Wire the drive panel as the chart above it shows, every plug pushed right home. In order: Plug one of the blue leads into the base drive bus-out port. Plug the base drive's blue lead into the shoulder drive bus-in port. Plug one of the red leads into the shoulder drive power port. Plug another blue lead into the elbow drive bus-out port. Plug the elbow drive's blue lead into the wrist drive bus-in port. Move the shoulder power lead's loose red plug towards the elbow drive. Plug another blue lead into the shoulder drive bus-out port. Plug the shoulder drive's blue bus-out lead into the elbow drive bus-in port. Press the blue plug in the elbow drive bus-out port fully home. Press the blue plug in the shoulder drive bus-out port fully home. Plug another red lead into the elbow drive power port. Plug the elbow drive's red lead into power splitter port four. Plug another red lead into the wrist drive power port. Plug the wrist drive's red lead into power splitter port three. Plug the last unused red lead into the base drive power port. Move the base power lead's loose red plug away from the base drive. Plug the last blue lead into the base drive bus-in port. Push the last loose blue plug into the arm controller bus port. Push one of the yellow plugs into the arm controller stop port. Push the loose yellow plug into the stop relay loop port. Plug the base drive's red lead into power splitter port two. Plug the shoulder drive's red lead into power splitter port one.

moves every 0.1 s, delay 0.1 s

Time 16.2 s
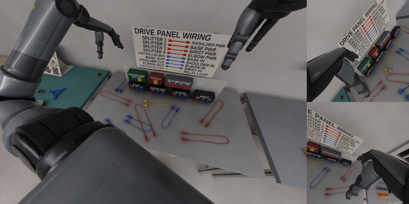C553 R552534311499600500557501582096t517487622i529606624m506607625r482607621e604505233 L451562367500600499441499419096t517513622i529394624m506393625r482393621e392566291 E535554

hold
Lm500502500
Lm500519499r501511502
Lm500544486r504542495
Li500501500m500554464r505563468
Lm500540458r503550450
Lm500517470r501522458
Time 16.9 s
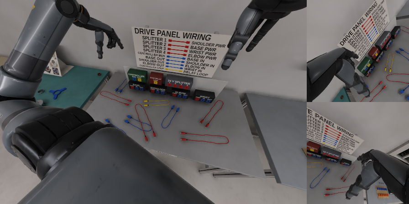C553 R552534311499600500557500582096t517487622i529606624m506607625r482607621e604505233 L451562367500600499441499419076t517513622i529395624m506447599r487451602e392566291 E535554

hold
Lm500501494r500501493
Lm500500496r500499495
Rm500498500
Rm500481499r501490501
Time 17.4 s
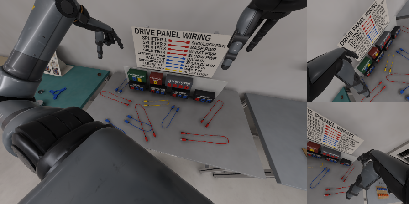C553 R552534311499600500557500582096t517487622i529606624m506607625r482607621e604505233 L451562367500600499442499419071t517513622i529395624m506456576r487460568e392566291 E535554

Rm500456486r504458495
Ri500499500m500446464r505437468
Rm500460458r503450449
Rm500483470r501479455
hold
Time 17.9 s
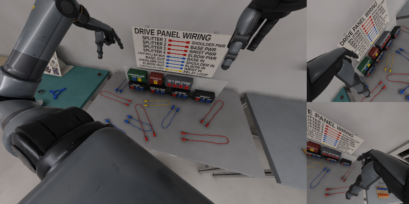C553 R552534311499600500557500582072t517487622i529605624m506546585r487540580e604505233 L451562367500600499441499419071t517513622i529395624m506456575r487460567e392566291 E535554

Rm500499494r500500493
Ri500499501m500500496 Li500501501
R500501500t500506502i499489502r500500499 L500501500t500494502i499511502
R500502500t500511502i498484502 L500502500t500489502i498516502
R500502500t500512501i499487500 L500502500t500488501i499513500
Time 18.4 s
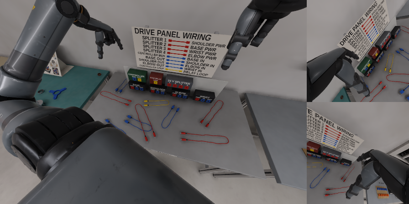C553 R552535311499600500558500582064t517490623i528598625m506544575r487540567e604505233 L451563367500600499442499419065t517510623i528402625m506456575r487460567e392566291 E535554

Rt500512500i499491499 Lt500488500i499509499
Rt500510500i499490500 Lt500490500i499510500
Rt500511500i499488500 Lt500489500i499512500
R500500499t500512500i499488500 Lt500488500i499512500
R500501499t500510500i499488500 L500501499t500490500i499512500
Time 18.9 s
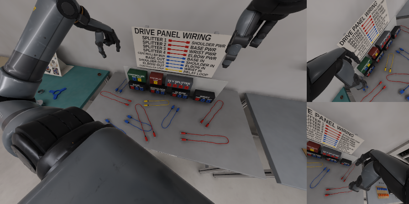C553 R552535311499600500557500582036t517509624i526578625m506544575r487540567e604505233 L451563367500600499441499419036t517491624i526422625m506456575r487460567e392567291 E535554

R500505500t500509500i500495500e500506500 L500505499t500491500i500505500e500506500
R500512500t500507500i500496500e500513500 L500512500t500493500i500504500e500513500
R500519500t500497500i500497500e500519500 L500519500t500503500i500503500e500519500
R500525500t500501499i499493498m500500499r500500499e501522500 L500524501t500499499i499507498m500500499r500500499e500522499
R501526500t500504500i500499500e501523500 L500526500t500496500i500501500e500523498
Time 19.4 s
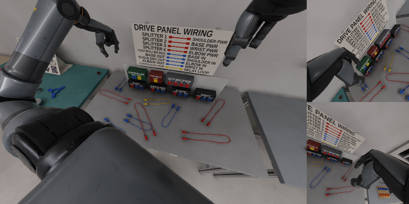C553 R552536311499600500558500582022t517517624i525568625m506544575r487540567e604504233 L451563367500600499442499419023t517483624i525432625m506456575r487460567e392566290 E535554

R500524500i500502500e501522500 L501525500i500498500e500523498
R500520500t500501500i500503501e500520500 L501520499t500499500i500497501e500521500
R500519499t500504499i500496499e500520500 L500518499t500496499i500504499e500519501
R500520499t500502500i500501500m500500501r500500501e500520500 L500520500t500498500i500499500m500500501r500500501e500520500
R500521500e500520500 L500521500e500520500
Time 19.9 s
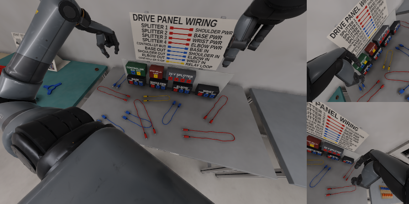C553 R552537311499600500558500582015t517523623i525566624m506544574r487540566e605504233 L451565367500600499442499419016t517477623i525434624m506456574r487460566e392566290 E535554

R500519500e500520500 L500519500e500520500
R500519500i500501500e500520500 L500519500i500499500e500520500
R500520500e500520500 L500519500e500520500
R500518500e499519500 L500518499e500519501
R500513500e498518499 L500513500e500516503
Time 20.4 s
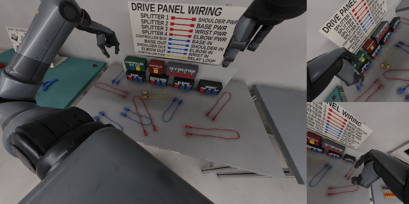C553 R552537311499600500558500582016t517524624i526569625m506544575r487540567e605504233 L451565367500600499441499419017t517476624i526431625m506456575r487460567e392567290 E535554

L500506500e500509502
hold
hold
hold
hold
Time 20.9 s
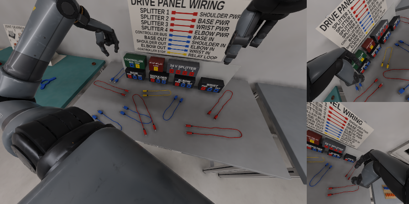C553 R552535311499600500557500582016t517524624i526569625m506544575r487540567e604505233 L451563367500600499441499419017t517476624i526431625m506456575r487460567e392567291 E535554

hold
L499501501500499500500
L494502504500496499500
L487504508501491498500e502511498
L481507511501485497500e504518498
L475510515502481495500e505522495
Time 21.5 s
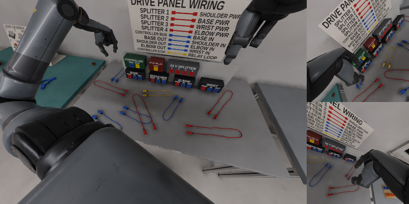C553 R552535311499600500557500582016t517524624i526569625m506544575r487540567e604505233 L448564369501600500447501415017t517476624i526431625m506456575r487460567e392569290 E535554

L468513517502477494500e507526494
L463518517501472493500e509530493
L461523516501469493500e513534493
L461528515501467492500e517537493
L462533512501465492500e521539493
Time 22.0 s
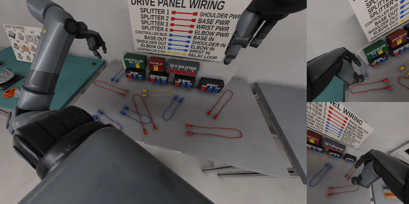C553 R552535311499600500557500582016t517524624i526569625m506544575r487540567e604505233 L431572378512599505491506401017t517476624i526431625m506456575r487460567e397584287 E535554

L464537508501463492500e526540493
L469540505501463492500e530539493
L476542501501464492500e533536493
L483542498500465493500e536534494
L490540495500467494500e538530495
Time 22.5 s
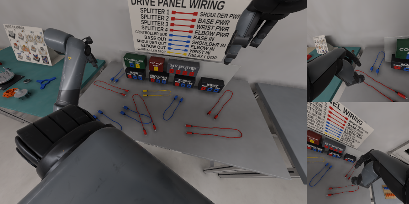C553 R552535311499600500557500582016t517524624i526569625m506544575r487540567e604505233 L415593382521596517554503416017t517476624i526431625m506456575r487460567e411604283 E535554

L497537493501470496500e539527495
L502533492501473497500e538523495
L507528491501475498500e536518496
L510523491501479499500e533514497
L511517492501483500500e529511497
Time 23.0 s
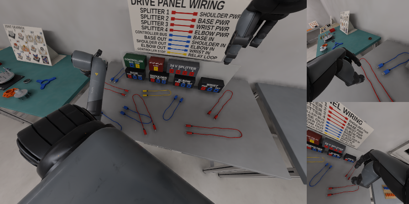C553 R552535311499600500557500582016t517524624i526569625m506544575r487540567e604505233 L413611379516595528590498456017t517476624i526431625m506456575r487460567e431618280 E535554

L511513493501486500500e524508498
L509509495501489500500e519505498
L506506497500493500500e513503499
L504503498500497500500
L501501499500499500500
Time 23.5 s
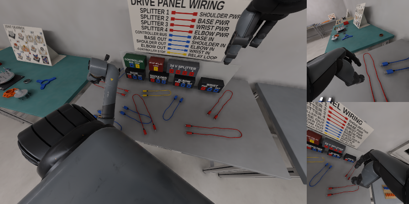C553 R552535311499600500557500582016t517524624i526569625m506544575r487540567e604505233 L418617376509594533598498478017t517476624i526431625m506456575r487460567e443622279 E535554

hold
hold
hold
L504505515
L507511529
L509514537
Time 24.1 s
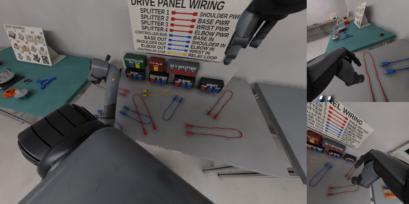C553 R552535311499600500557500582016t517524624i526569625m506544575r487540567e604505233 L419619378509594533598498479017t517476624i526431625m506456575r487460567e444622281 E535554

L509514538
L508512531
R500500499 L506508522
L503504512
hold
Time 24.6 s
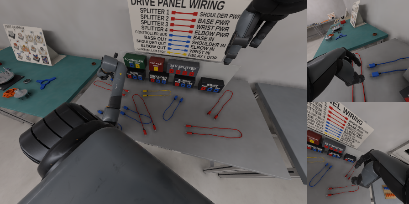C553 R552535311499600500557500582016t517524624i526569625m506544575r487540567e604505233 L424625395509594533598498479017t517476624i526431625m506456575r487460567e447618292 E535554

hold
hold
L502509507501501501500t500497500i500501500
L504518515t500493499i499505499m500500498r500500498e498499503
L505525521501502502500t500498500i500501500m500500499r500500499
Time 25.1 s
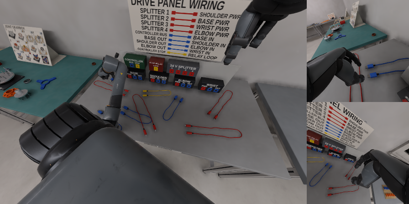C553 R552535311499600500557500582016t517524624i526569625m506544575r487540567e604505233 L424627397508594534598499479016t517475624i526431625m506456575r487460567e447618293 E535554

L505528523501502503500t500502500
L505527519501502503500m500500501r500500501
L503524512
L502520506
L501515502
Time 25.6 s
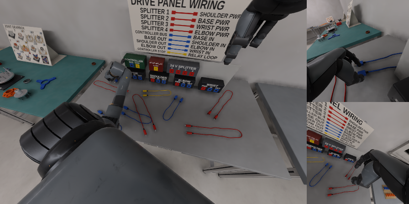C553 R552535311499600500557500582016t517524624i526569625m506544575r487540567e604505233 L426641407505594534597503476015t517475624i525432625m506456575r487460567e447617296 E535554

L500508500
hold
Lt499500500
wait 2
L499502500
L499501500t499498500i500502500
hold
Lt500493499i500506499m500500497r500500498
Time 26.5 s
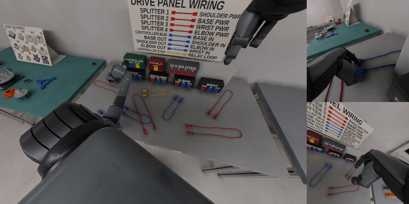C553 R552535311499600500557500582016t517524624i526569625m506544575r487540567e604505233 L427644408506594535597503476014t517475623i525433625m506456575r487460567e448617296 E535554

Lt500489498i499509498r500500497
Lt500493499i500505499m500500497r500500497
Lt500494499i500505499m500500497r500500497
Lm500500497r500500497
Lm500500497r500500497
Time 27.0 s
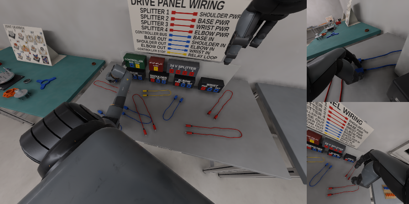C553 R552535311499600500557500582016t517524624i526569625m506544575r487540567e604505233 L427644408506594535597503476004t517468623i525439624m506456571r487460563e448617296 E535554

Lt500493498i499507498m500500497r500500497
Lm500500497r500500497
Lt501493498m500500497
Lm500500497r500499498
L500498500
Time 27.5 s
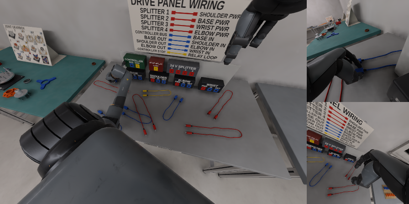C553 R552535311499600500557500582016t517524624i526569625m506544575r487540567e604505233 L426644408506594535597503476003t517467623i525440624m506456566r487460558e448617296 E535554

L500495499m500499498r500499499
L500485499t501495499i499505499r500499499
L498476495t501498500i500502500m500499500r500499500
L493475481501499500500m500501502r500500501
L488481466m500501503r500500502e490508475
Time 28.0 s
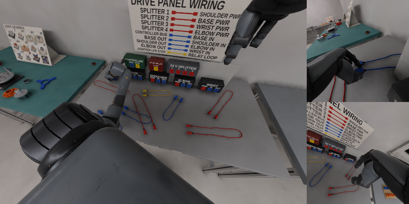C553 R552535311499600500557501582016t517524624i526569625m506544575r487540567e604505233 L426638407506594535597503476004t517467623i525439624m506455563r487458557e448617296 E535554

L484489455t501496499i500504498
L481496450500499500500t501495499i499505498
L481500449t501493498i499506498e490508455
L481500450499499501500t501492498i499507498m500500498r500500499e479502452
L482502451t502492498e471496450
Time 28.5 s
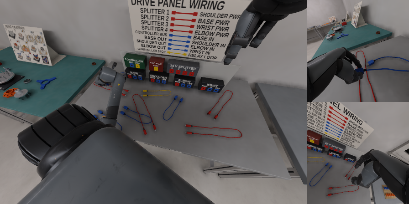C553 R552535311499600500557501582016t517524624i526569625m506544575r487540567e604505233 L418633384505593536597503478004t517467623i525440624m506456566r487458559e443622277 E535554

L483505454500499500500t502491498i499509498m500499498r500499498e465490449
L488515467e471488459
L493524481i499509497e485491473
L498525493t502492498i499507497e492494485
L500520498t503495499i500504498e495496493
